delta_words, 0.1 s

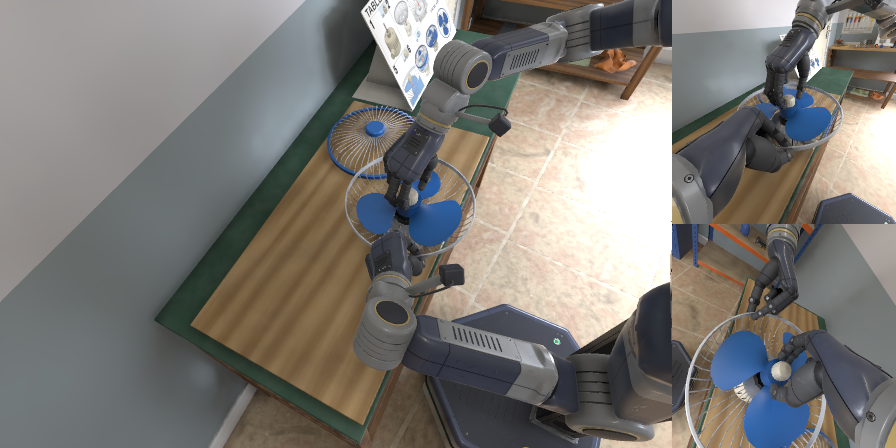R 89 591 450, 1 100 2, -74 2 -67, 40, tips 15 19 124, 24 74 125, 6 74 125, -10 41 65, -22 39 59. L 86 609 325, 50 80 35, 37 17 -92, 0, tips 15 -38 124, 17 -52 125, 6 -44 64, -10 -42 57, -22 -42 52. Base. Camera 757, -8 83 55, 100 10 0

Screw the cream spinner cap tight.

R left 1 up 1 away 1 tipnear 1 ccw 25 open 1t499499500i500500500m500500500r500499501l500500500 L right 0 open 1t502493498i501508497m500500500r500500500l500500500 B500500500
